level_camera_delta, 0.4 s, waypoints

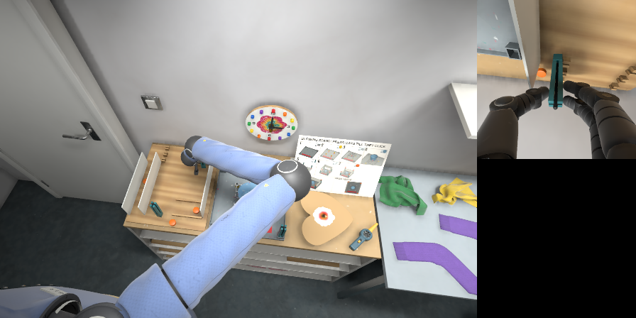R -194 1183 754, 3 83 56, -100 1 5, 24, tips 0 -24 176, 15 21 178, -15 23 178. Base. Camera 1312, 0 85 53, 100 0 0

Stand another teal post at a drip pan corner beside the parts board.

R499500500500501501482t500510497i500491497m500493498 B500500500
